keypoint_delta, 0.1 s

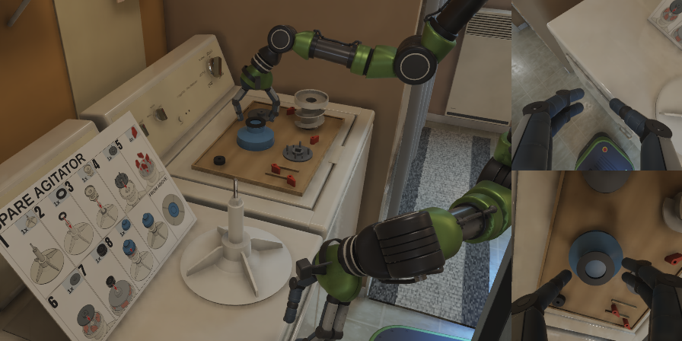R 11 681 1300, 1 100 -1, 100 -1 9, 71, tips 0 -45 146, 12 43 146, -12 44 147. L 76 639 517, -46 87 -20, -39 0 92, 36, tips 0 27 146, 12 -26 147, -12 -26 147. Base. Camera 776, 1 56 83, 100 -1 0

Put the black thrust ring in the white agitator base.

R500500495495500509504499513t500499500i500501500m500501500 L500500500498500504502500496t500501500i500500500m500500500 B500500500
